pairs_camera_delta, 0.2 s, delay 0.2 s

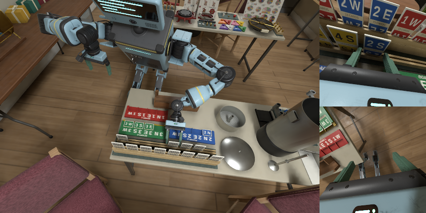R -342 -208 829, -6 56 83, -95 -29 12, 110. L 76 203 818, -12 99 -7, -99 -12 1, 62. Base. Camera 833, 6 -56 -83

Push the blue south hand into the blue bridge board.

R: position x=+0 y=+0 z=+0 | L: position x=-1 y=+6 z=-1
